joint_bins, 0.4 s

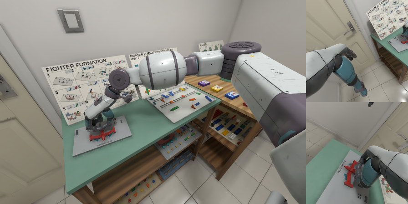R joints 133 48 -104 110 112 -43 -31, 679 -51 38, 1 6 -100, 14 99 6, 0, tips 24 50 133, 28 65 135, 9 56 78. L joints 118 86 -52 137 82 -87 51, 541 346 244, 0 0 -100, -100 0 0, 119, tips 22 14 152, 30 -130 154, 6 -130 154. Torso joints 284. Base. Head -34 36. Camera 249 -48 449, 68 -45 -58, -55 -83 0

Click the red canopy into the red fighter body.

127 127 130 125 130 126 125 1 128 126 128 127 129 129 128 128 128 128 128 128 128 128 128 128 255 128 128 128 128 128 128 128 128 128 128 128 128 128 128 128
